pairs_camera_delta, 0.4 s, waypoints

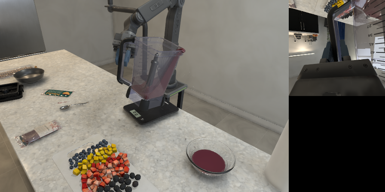R -86 -134 751, -19 91 -37, 98 20 -3, 22. Camera 526, 1 -87 -50

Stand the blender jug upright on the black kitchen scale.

position x=+4 y=+18 z=+86 rotation rx=-1.2 ry=+5.8 rz=-7.8 grip=-21
